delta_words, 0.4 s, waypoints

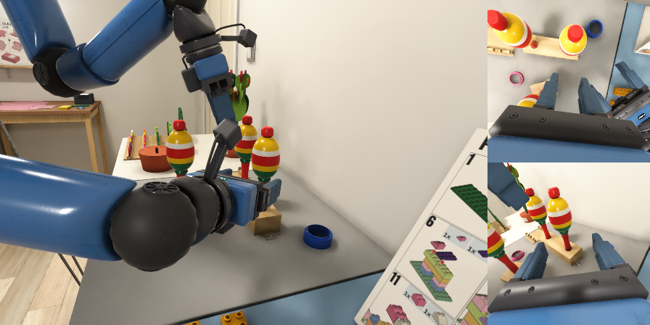R 17 185 410, 41 20 89, 91 0 -42, 79. L -27 108 499, 31 95 10, 29 0 -96, 37. Base. Camera 339, 1 34 94, 100 -4 0

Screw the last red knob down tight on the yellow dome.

R right 1 away 1 tipnear 1 L left 27 down 9 near 10 tipleft 1 B500500500
